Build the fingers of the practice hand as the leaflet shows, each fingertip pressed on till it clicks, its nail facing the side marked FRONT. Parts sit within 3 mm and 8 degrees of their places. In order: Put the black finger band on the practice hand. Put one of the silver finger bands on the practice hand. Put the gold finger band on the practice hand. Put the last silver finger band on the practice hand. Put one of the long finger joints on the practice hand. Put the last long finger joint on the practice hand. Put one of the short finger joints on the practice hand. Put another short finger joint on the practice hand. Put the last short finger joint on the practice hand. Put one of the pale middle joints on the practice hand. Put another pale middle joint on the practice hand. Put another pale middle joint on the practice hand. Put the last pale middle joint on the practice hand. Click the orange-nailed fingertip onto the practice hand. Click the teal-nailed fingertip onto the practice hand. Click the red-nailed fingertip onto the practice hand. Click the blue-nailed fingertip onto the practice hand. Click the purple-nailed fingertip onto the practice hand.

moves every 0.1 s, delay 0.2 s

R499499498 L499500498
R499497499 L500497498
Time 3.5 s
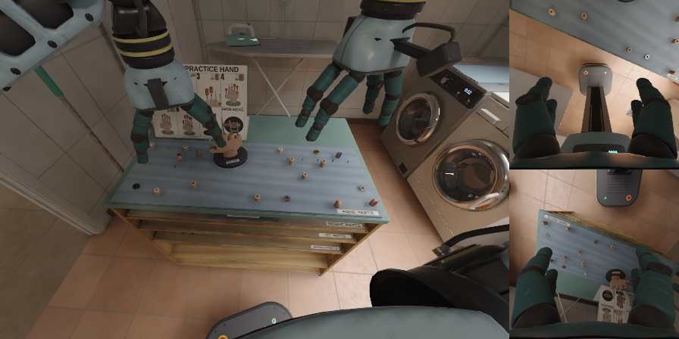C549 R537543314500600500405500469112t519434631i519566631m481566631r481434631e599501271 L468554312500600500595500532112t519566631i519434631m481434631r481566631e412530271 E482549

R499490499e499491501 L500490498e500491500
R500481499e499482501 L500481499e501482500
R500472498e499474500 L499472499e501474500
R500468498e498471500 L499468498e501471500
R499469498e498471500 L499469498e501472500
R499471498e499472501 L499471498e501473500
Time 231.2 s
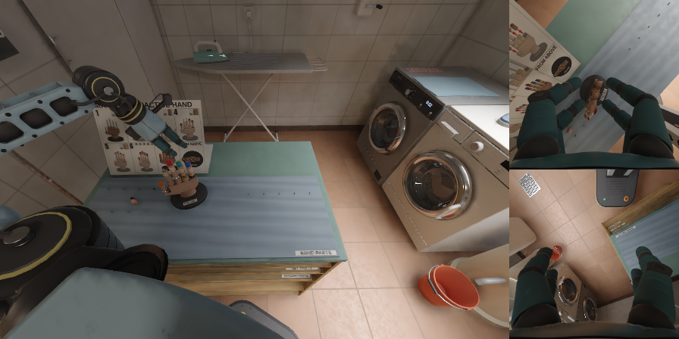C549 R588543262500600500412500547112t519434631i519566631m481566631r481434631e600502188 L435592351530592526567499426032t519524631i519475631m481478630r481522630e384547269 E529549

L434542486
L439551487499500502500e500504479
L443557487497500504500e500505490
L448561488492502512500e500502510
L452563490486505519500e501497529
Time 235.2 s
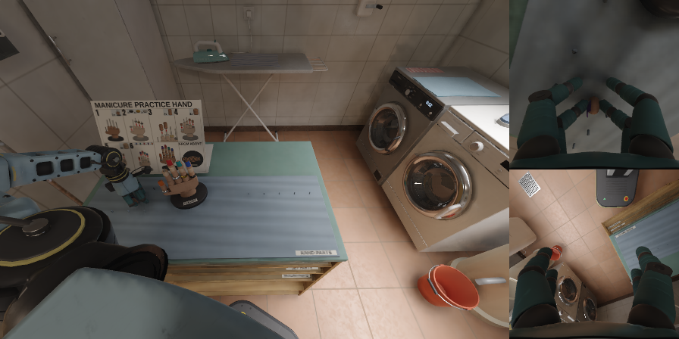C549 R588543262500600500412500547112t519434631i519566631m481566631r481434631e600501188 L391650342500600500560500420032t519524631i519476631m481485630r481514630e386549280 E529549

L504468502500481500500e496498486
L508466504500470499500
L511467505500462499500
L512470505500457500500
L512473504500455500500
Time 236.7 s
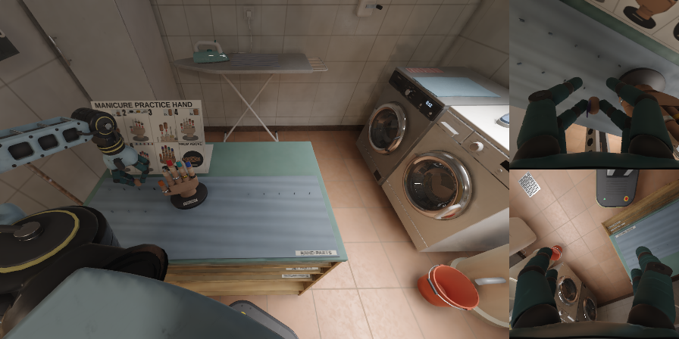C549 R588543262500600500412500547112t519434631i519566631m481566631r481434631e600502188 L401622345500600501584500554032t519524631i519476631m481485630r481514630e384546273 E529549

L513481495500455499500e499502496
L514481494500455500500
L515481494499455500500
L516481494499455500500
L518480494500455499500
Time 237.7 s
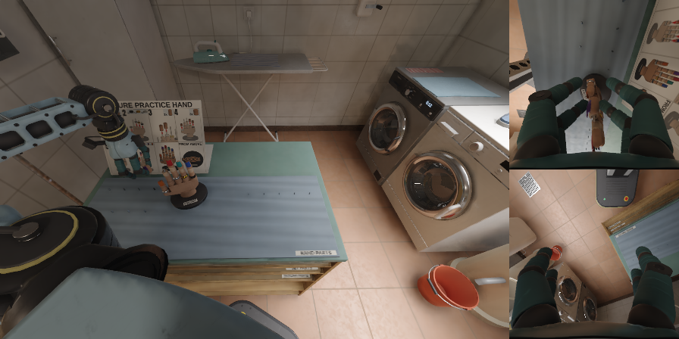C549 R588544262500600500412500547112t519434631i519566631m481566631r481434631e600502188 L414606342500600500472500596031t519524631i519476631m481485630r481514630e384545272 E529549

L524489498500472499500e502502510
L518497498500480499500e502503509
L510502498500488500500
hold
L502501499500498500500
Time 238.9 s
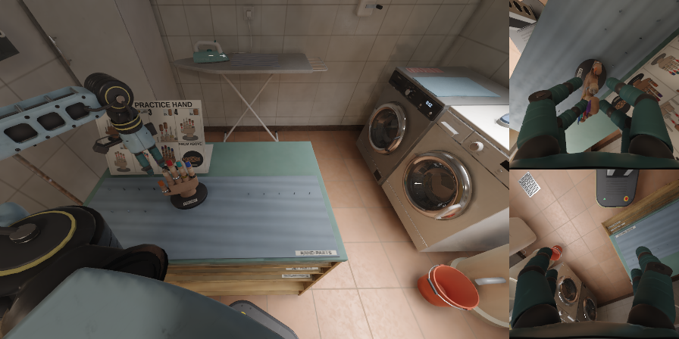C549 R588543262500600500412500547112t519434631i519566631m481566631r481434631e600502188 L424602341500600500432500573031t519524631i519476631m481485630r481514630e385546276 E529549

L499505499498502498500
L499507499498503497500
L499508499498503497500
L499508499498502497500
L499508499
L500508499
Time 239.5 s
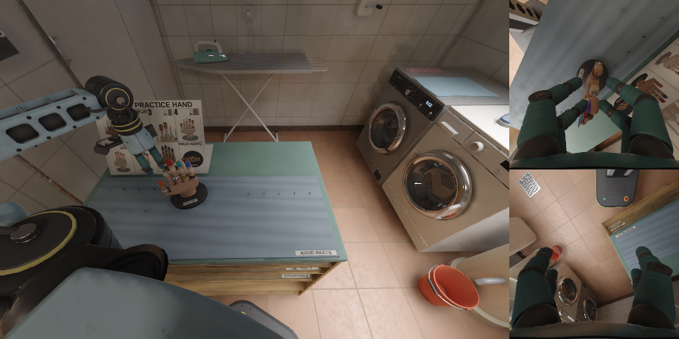C549 R588543262500600500412500547112t519434631i519566631m481566631r481434631e600502188 L424604342503600497434504575031t519524631i519476631m481485630r481514630e385546276 E529549

L500507498
L500505498
hold
hold
hold
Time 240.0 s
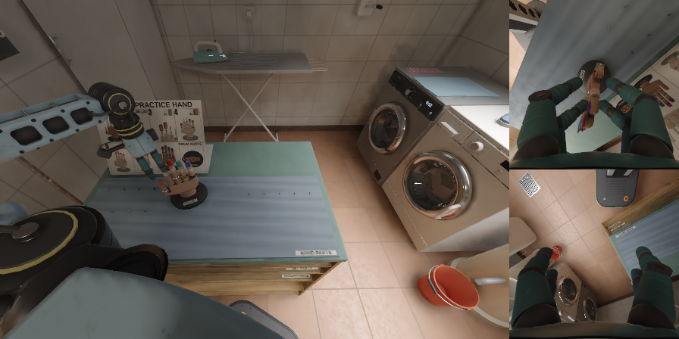C549 R588543262500600500412500547112t519434631i519566631m481566631r481434631e600502188 L424607341504600496435506575031t519524631i519476631m481485629r481514630e385546276 E529549

L500502499
L500504499
L500506499
L500507499
L500508499
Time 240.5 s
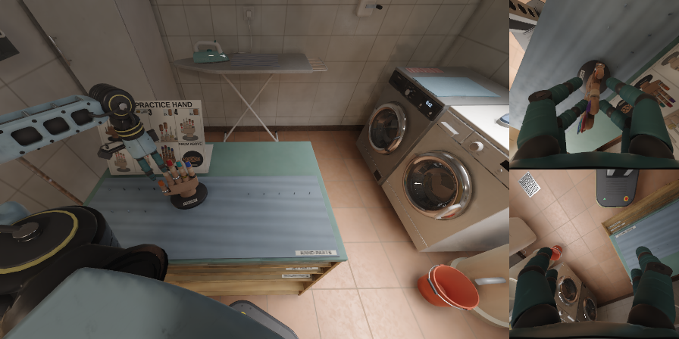C549 R588543262500600500412500547112t519434631i519566631m481566631r481434631e600502188 L424608342504600497435506575031t519524631i519476631m481485629r481514629e385546276 E529549

L500509499
hold
hold
hold
hold
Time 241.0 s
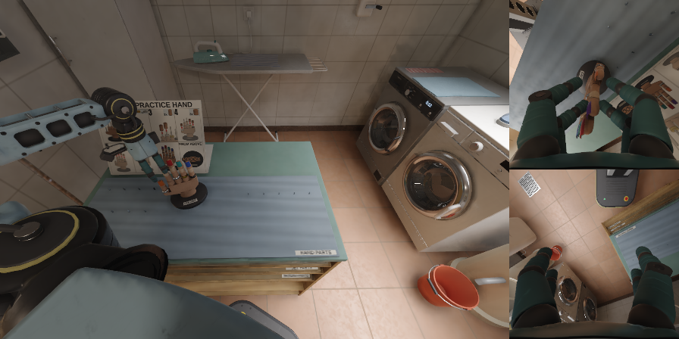C549 R588544262500600500412500547112t519434631i519566631m481566631r481434631e600502188 L424610342505600497434505575031t519524631i519476631m481485629r481514629e385546277 E529549

L500500498m500509497r500491497
L500497499m500503499r500497499
L500493499t500501500i500499500m500499500r500501500
L500488499m500498500r500501500
L500478498
L498469496500499500500
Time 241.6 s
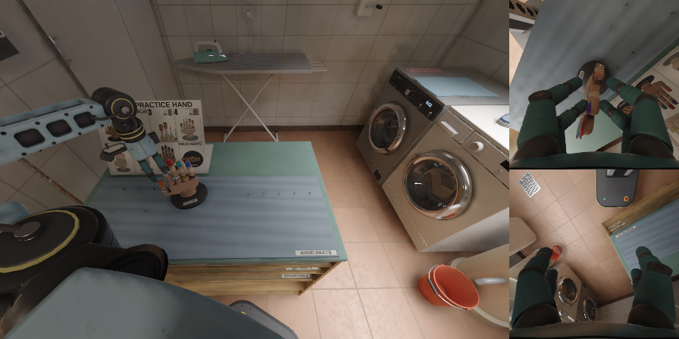C549 R588543262500600500412500547112t519434631i519566631m481566631r481434631e600502188 L424609342504600496435506575032t519524631i519476631m481483630r481515630e385546276 E529549

L490463490500495500500
L480461481501490501500m500497501r500505501e495498474
L466463470502483502500t500499500m500495501r500507501e494498458
L456467461502479503500m500494501r500507501
L452473458502478503500i500501500m500496501r500505501
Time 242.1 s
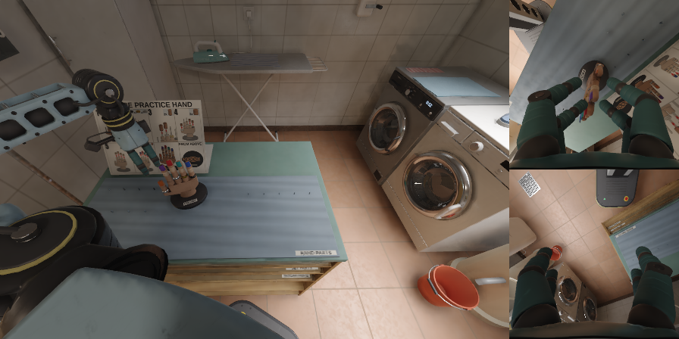C549 R588543262500600499412500547112t519434631i519566631m481566631r481434631e600502188 L420596338504600498430504571033t519525631i519475631m481482630r481517630e384545268 E529549

L454478461501480502500m500497501
L464484468500485502500
L473489477500490501500
L484493486r500501500
hold
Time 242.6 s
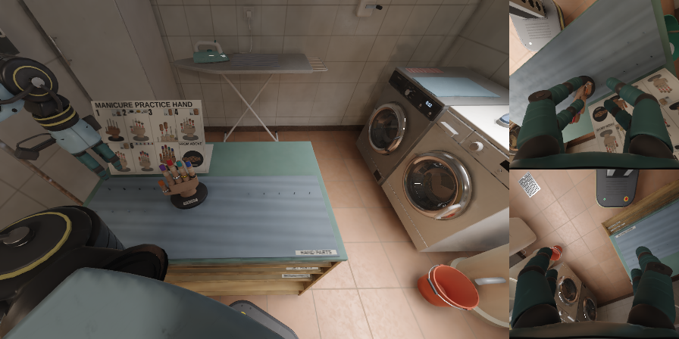C549 R588543262500600500412500547112t519434631i519566631m481566631r481434631e600502189 L403587324501600501413501550032t519524631i519476631m481477631r481523631e384543249 E529549

hold
hold
hold
hold
hold
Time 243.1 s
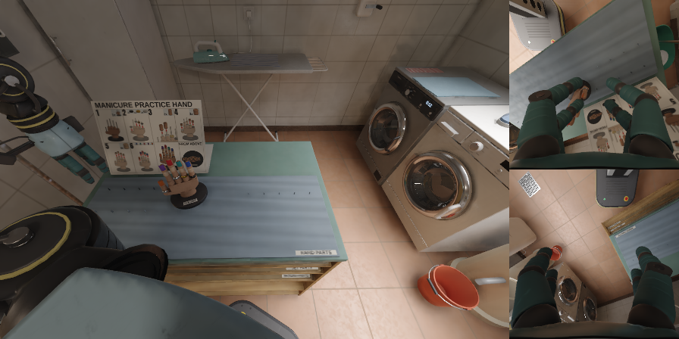C549 R588543262500600500412500547112t519434631i519566631m481566631r481434631e600502188 L400585321501600501412500547032t519524631i519476631m481477631r481524631e385543247 E529549

hold
hold
hold
hold
hold
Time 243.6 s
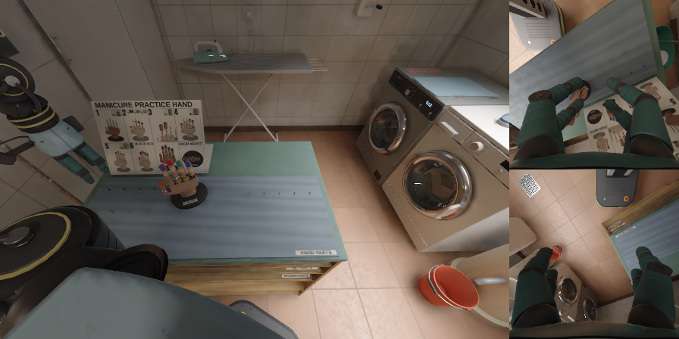C549 R588543262500600500412500547112t519434631i519566631m481566631r481434631e600502188 L400585321501600501412500547032t519524631i519476631m481477631r481524631e385543247 E529549

done
